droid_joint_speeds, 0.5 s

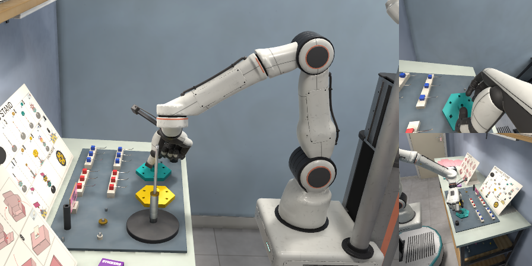R joints -1 6 119 -68 79 125, 532 -158 54, 31 -15 -94, -44 -90 0, 20, tips 24 37 154, 24 96 157, 9 62 105, -14 57 94, -30 55 85. Torso joints 334. Base. Camera 543 1111 721, -11 -91 -40, -99 8 9

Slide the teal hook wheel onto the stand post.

[0.01, 0.04, 0.00, 0.00, -0.05, 0.04, 0.85, 0.000, 0.000, 0.000, 0.000, 0.000, 0.000, 0.000, 0.000, 0.000, 0.000, 0.000, 0.000, 0.000, 0.000, 0.000, 0.000, 0.000, 0.000, 0.000]
